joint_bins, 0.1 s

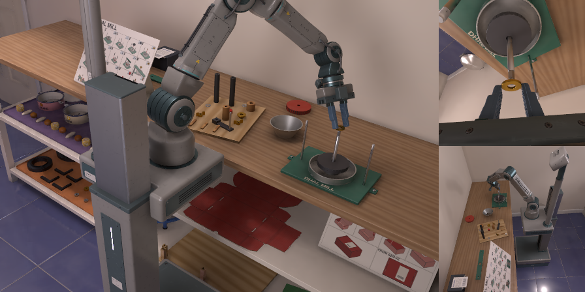R joints 11 32 -31 100 -23 49 -82, 424 -390 196, -28 -47 -84, 86 -50 0, 31. Torso joints 591. Base. Camera -876 -844 929, 69 49 -53, 60 -80 4

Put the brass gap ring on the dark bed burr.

128 129 128 129 128 126 129 0 128 128 128 128
